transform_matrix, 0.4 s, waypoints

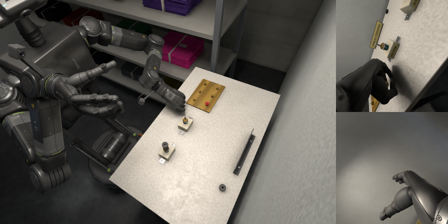R 522 -115 1365, 73 68 11, 68 -74 4, 96, tips 15 -12 123, 21 106 124, 4 106 125, -13 107 122, -28 104 102. L 484 204 868, 11 42 -90, -96 27 1, 4, tips 18 -33 106, 18 -59 108, 7 -44 67, -10 -41 59, -21 -41 53. Base. Camera 798 -297 1652, -36 46 -81, 86 49 -11
right matrix: -0.106 0.676 0.729 0.522 -0.041 -0.736 0.676 -0.115 0.994 0.042 0.106 1.365; gripper: 0.096; thumb: 0.015 -0.012 0.123; index: 0.021 0.106 0.124; middle: 0.004 0.106 0.125; ring: -0.013 0.107 0.122; little: -0.028 0.104 0.102
left matrix: -0.250 -0.962 0.114 0.484 -0.867 0.274 0.416 0.204 -0.431 0.005 -0.902 0.868; gripper: 0.004; thumb: 0.018 -0.033 0.106; index: 0.018 -0.059 0.108; middle: 0.007 -0.044 0.067; ring: -0.010 -0.041 0.059; little: -0.021 -0.041 0.053
base: 0.000 0.000 0.000

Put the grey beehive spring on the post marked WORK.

right matrix: -0.104 0.676 0.730 0.522 -0.040 -0.736 0.676 -0.115 0.994 0.041 0.104 1.365
left matrix: -0.272 -0.962 0.034 0.480 -0.953 0.274 0.125 0.194 -0.130 0.001 -0.992 0.868; gripper: 0.001; thumb: 0.018 -0.034 0.105; index: 0.019 -0.055 0.107; middle: 0.007 -0.044 0.066; little: -0.021 -0.040 0.055
